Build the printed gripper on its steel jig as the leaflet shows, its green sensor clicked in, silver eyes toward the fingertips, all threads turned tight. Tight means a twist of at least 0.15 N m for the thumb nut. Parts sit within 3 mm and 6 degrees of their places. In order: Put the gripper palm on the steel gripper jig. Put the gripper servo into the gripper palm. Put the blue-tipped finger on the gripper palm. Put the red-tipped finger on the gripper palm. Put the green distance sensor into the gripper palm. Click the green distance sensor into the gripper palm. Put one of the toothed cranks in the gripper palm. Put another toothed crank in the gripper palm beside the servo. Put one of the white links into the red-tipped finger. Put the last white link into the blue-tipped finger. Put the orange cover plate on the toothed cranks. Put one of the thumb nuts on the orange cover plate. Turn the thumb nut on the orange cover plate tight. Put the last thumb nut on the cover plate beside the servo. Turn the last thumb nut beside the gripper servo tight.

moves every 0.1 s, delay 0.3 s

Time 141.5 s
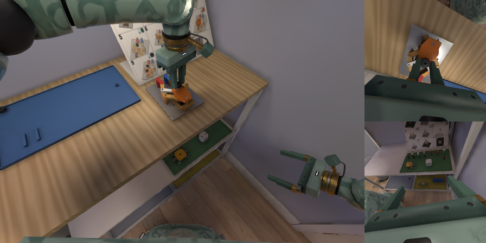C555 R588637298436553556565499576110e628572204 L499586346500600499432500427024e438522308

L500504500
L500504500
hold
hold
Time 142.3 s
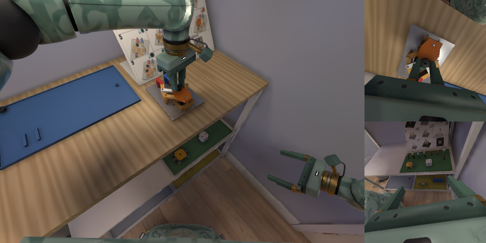C555 R588637298436553556565499576110e628572204 L500588346500600499432500427024e439523308

L500501499500557500500
L500501499499557500500
L500501499499557500500
L500501499500557499500
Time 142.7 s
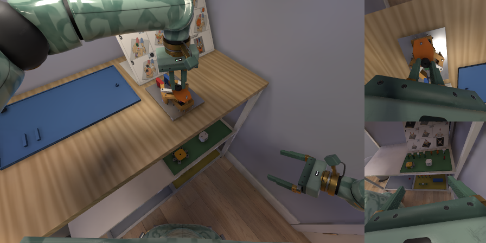C555 R588637298436553556565499576110e628572204 L500588346500600499400500503024e437531309

L499501499500558499500
L499501499500558500500
L499501499499557500500
L500501499499557500500
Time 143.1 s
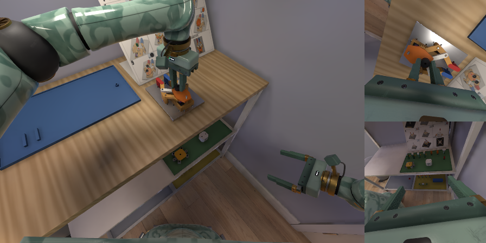C555 R588637298436553556565499576110e628572204 L500588346500600499427501568024e437536309

L500501499499557500500
L500501499499557500500
L499501500499558500500
L499501500500558499500
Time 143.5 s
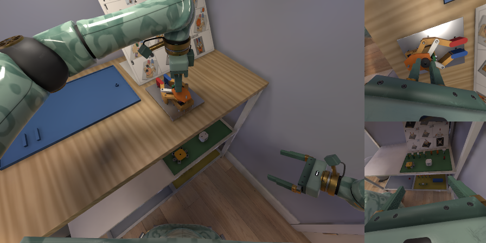C555 R588637298436553556565499576110e628572204 L500588346500600499511501599024e439543309

L499502500500557499500e505520497
L499502500500557500500
L500501500500557500500
L500501500500557500500
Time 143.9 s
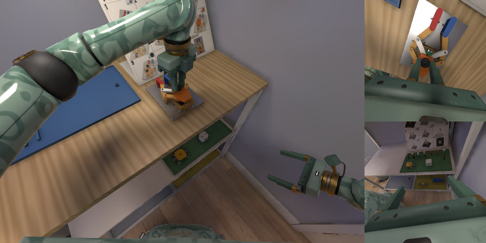C555 R588637298436553556565499576110e628572204 L500588346500600499575501567024e440548309

L500501500500557500500e502505499
L500501500500557500500
L500501500500551500500e499501499
L500501500500543500500
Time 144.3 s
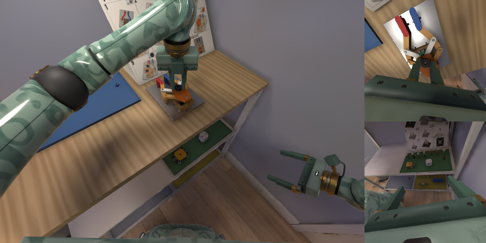C555 R588637298436553556565499576110e628572204 L500588346500600499600500491024e442554307

L500501500500531499500
L500501500500519500510e499501500
L500501500500509500507
hold
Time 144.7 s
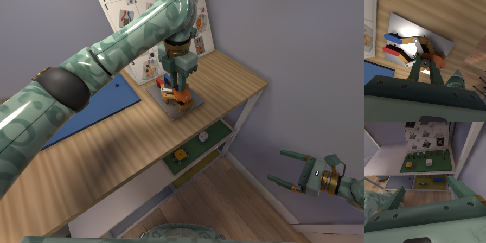C555 R588637298436553556565499576110e628572205 L500588346500600499568500426024e443555307

hold
L500499499500497500500
L500499500500478500500
L500499500500456500500
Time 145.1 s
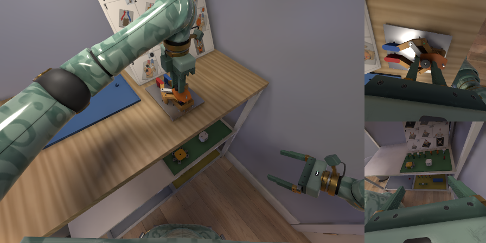C555 R588637298436553556565499576110e628572204 L500589346500600499553500415031e442555307

L500499499501445500500
L499499499501444500500
L499499500500444500500
L500499500500444500500
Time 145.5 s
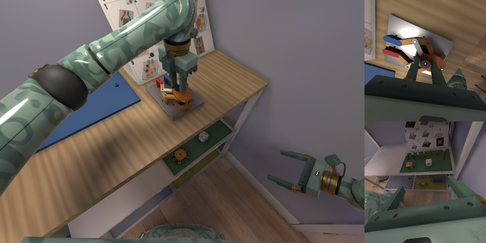C555 R588637298436553556565499576110e628572204 L500588346500600499577500437031e441552308

L500499500500444500500
L500499499500444500500
L500499499500444500500
L500499499500444500500
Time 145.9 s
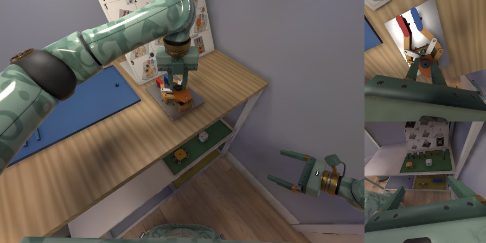C555 R588637298436553556565499576110e628572204 L500588346499600499599501514031e439545309

L500499500500444500500
L500499500500444500500
L500499499500444500500
L500499499500444500500
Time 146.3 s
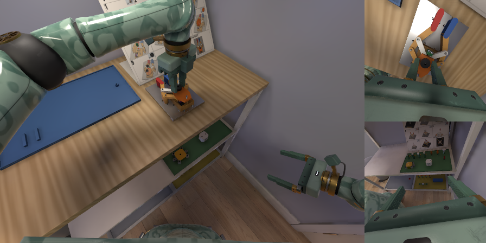C555 R588637298436553556565499576110e628572204 L500588346500600499548501588031e438537309

L499500500500444500500
L499500500500444500500
L500499500500444500500
L500499499500444500500
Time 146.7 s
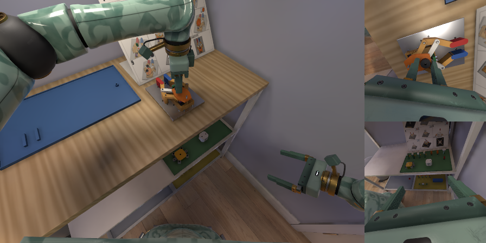C555 R588637298436553556565499576110e628572204 L500588346500600499478501598031e437532309

L500499499500444500500
L500499500500444500500
L500499500500444500500
L500499500500444500500
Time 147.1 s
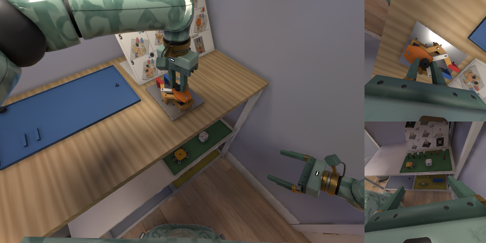C555 R588637298436553556565499576110e628572204 L500589346500600499413500550031e438526309

L500499499500444500500
L499499499500444500500
L499500499500444500500e507482495
L499499500500447500500
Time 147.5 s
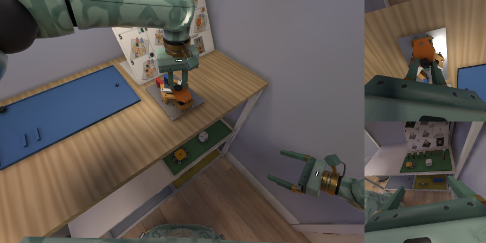C555 R588637298436553556565499576110e628572204 L500589346500600499405500470031e440520307

L500499500500467500500
L500499500500488500500
hold
hold
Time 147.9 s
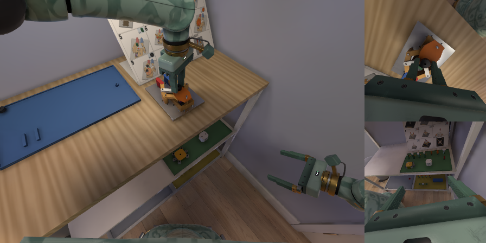C555 R588637298436553556565499576110e628572204 L499589346500600499456499410031e443513306

L500499499501500500470
hold
L500499500500500500500
hold
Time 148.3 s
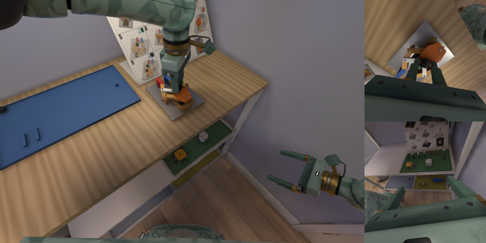C555 R588637298436553556565499576110e628572204 L499588346500600499466499406031e444512305

L500500500500504500500
L500500500500523500500
L500500500500544500500
L500500500500554500500
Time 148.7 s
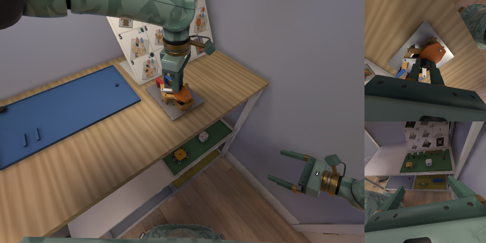C555 R588637298436553556565499576110e628572204 L499588346500600499466499406024e444512305

L500500499500557499500
L500500499499557499500
L500500499499556500500e496513502
L500500499500556500500
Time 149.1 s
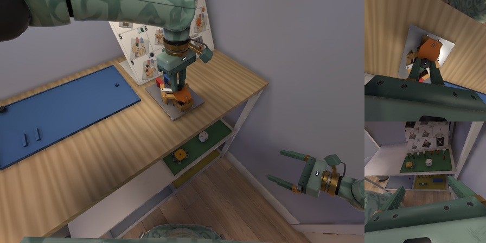C555 R588637298436553556565499576110e628572204 L500588346500600499423499436024e441516307

L500500499500556500500
L500500500499556500500
L500500500499556499500
L500500499500557499500
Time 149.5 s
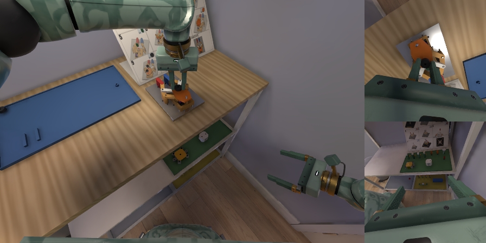C555 R588638298436553556565499576110e628572204 L500589346500600499401500514024e439523308

L500500499500557499500
L500500499500556500500
L500500499500556500500
L500500499500556500500
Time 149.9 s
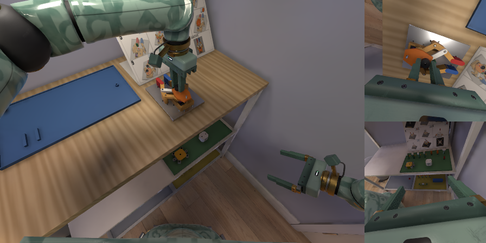C555 R588638298436553556565499576110e628572204 L500589346500600499443501582024e438530309

L500500499500557500500
L500500499500557500500
L500500499499556500500
L500500500499556500500
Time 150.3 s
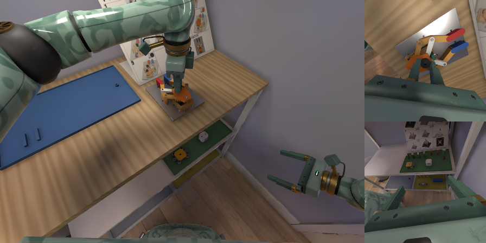C555 R588638298436553556565499576110e628572204 L500589346500600499522501598024e438537309

L500500499499557499500
L499500499500556499500
L499500500500556500500
L500500500500557500500
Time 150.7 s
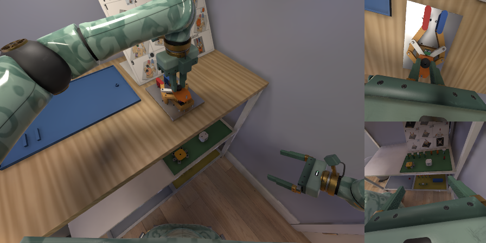C555 R588638298436553556565499576110e628572204 L500589346499600499587501549024e439543309

L500500500500555500500
L500500500500550499500
L500500500500543499500
L500500500500530500500
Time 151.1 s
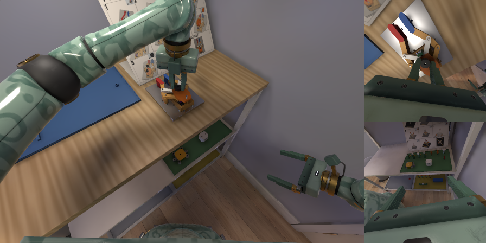C555 R588638298436553556565499576110e628572204 L500589346499600499595500469024e440549308

L500500500501518500510
L500500500500509500507
hold
hold
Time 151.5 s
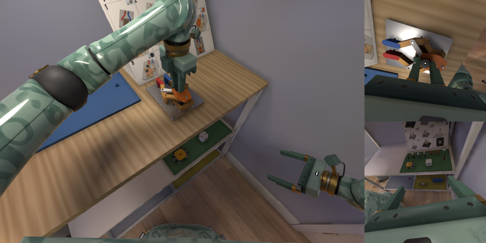C555 R588638298436553556565499576110e628572204 L500589346500600499560500420024e442553308

L500499499501496500500
L500499499501477500500
L500499499500456500500
L500499500500445500500e495488502
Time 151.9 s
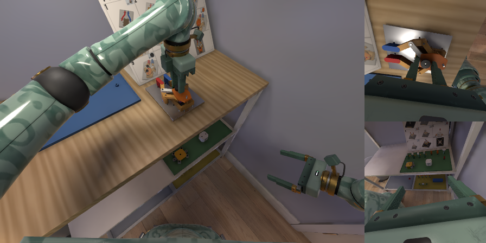C555 R588638298436553556565499576110e628572204 L500589346500600499553500415031e442554307

L499499500500444500500
L499499499500444500500
L500499499500444500500
L500500499500444500500
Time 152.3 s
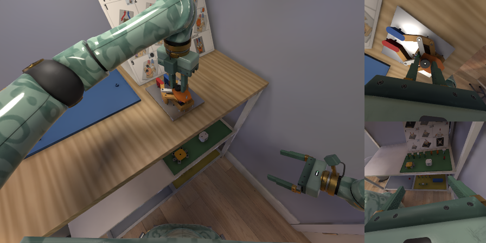C555 R588638298436553556565499576110e628572204 L500589346499600499589500454031e441550308

L500499500500444500500
L500499500500444500500
L500499500500444500500
L500499499500444501500
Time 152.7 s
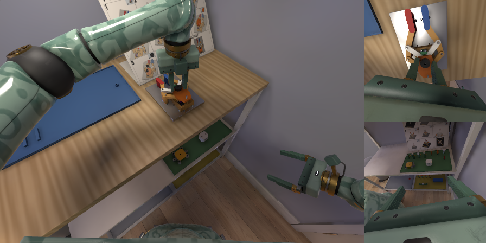C555 R588637298436553556565499576110e628572204 L500589346499600499594501534031e439544309

L500499499500444501500
L500499499500444500500
L499499500500444500500
L499499500500444500500
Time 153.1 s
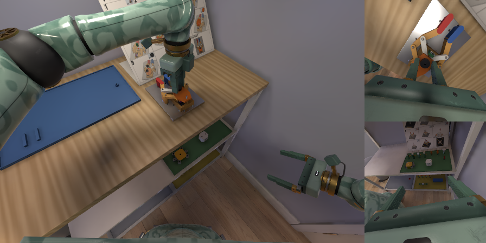C555 R588637298436553556565499576110e628572204 L500589346499600499539501592031e438537309

L500499500500444500500
L500499499500444500500
L500499499500443500500
L500499499500443500500
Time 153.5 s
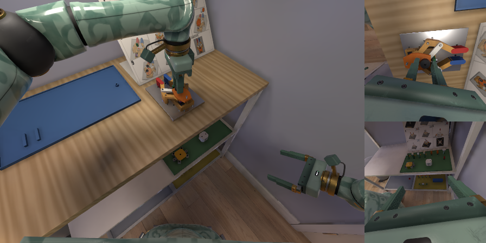C555 R588637298436553556565499576110e628572204 L500589346500600499450501586031e438530309

L500499500500444500500
L500499500500444500500
L499499500500444500500
L499499500500444500500
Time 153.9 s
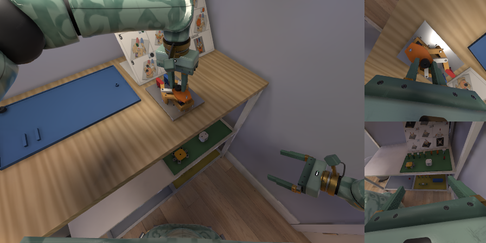C555 R588637298436553556565499576110e628572204 L500589346500600499405500531031e438525308

L500499499500444500500
L500499499500444501500e511481495
L500499500500448501500
L500499500501467500500
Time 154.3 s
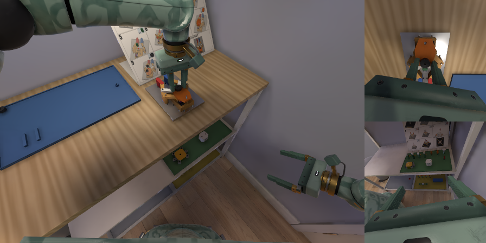C555 R588637298436553556565499576110e628572204 L499589346500600499413500451031e440518307

hold
L499499500500498500500
hold
hold
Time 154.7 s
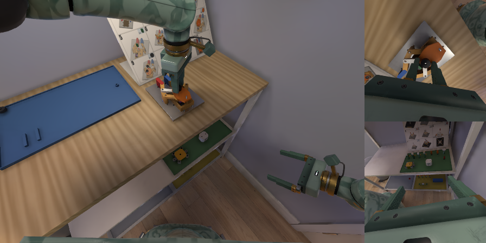C555 R588638298436553556565499576110e628572205 L499589346500600499464499407031e444512306

L501500499
L501500498500500500469
hold
hold
